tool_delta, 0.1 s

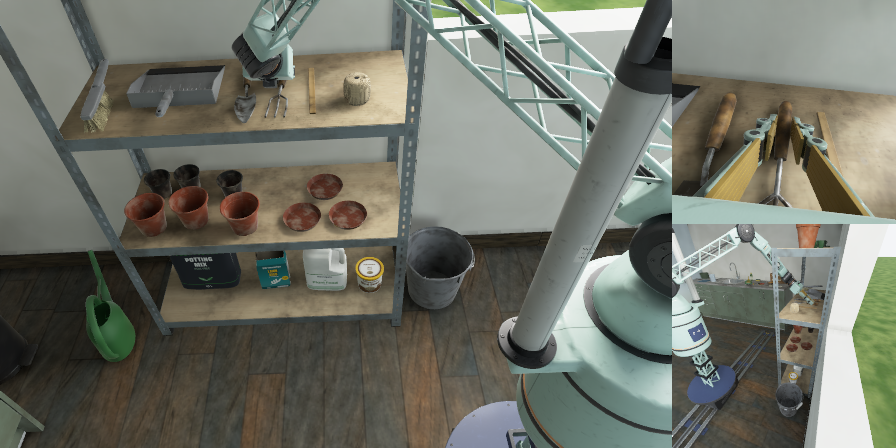R -195 780 1338, 4 62 79, 100 0 -5, 26. Camera 1841, -3 73 68, 100 5 0

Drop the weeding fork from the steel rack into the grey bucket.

R509500487500500500474
